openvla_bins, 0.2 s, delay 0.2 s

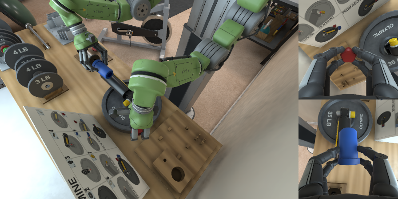R -234 -158 671, 32 77 56, -64 61 -47, 38, tips 18 -26 146, 18 28 146, -18 33 146, -18 -31 146. L -43 108 509, -17 61 78, -17 -80 58, 17, tips 19 16 145, 18 -16 145, -18 -16 145, -18 17 145. Base. Camera 653, 7 -53 -84

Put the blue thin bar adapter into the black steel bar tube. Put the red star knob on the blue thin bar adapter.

115 112 148 129 133 127 47 128 128 128 128 128 128 128 128 128 128 128 128 128 128 128 128 128 128 4 128 128 128 128 128 128 128 128 128 128 128 128 128 128 128
